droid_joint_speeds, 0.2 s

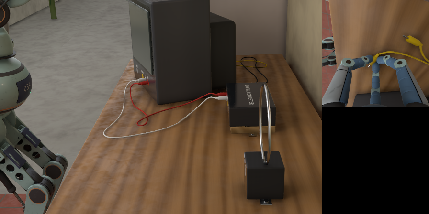R joints -28 50 77 -6 45 48, 509 285 14, 0 0 -100, 95 -30 0, 8, tips 0 -15 145, 9 7 144, -8 6 143. Torso joints 252. Base. Camera 765 -1733 569, -10 93 -35, 99 8 -6

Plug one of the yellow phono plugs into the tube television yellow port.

[0.05, -0.03, 0.05, 0.01, -0.03, -0.79, 1.00, 0.000, 0.000, 0.000, 0.000, 0.000, 0.000, 0.000, 0.000, 0.000, 0.000, 0.000, 0.000, 0.00]
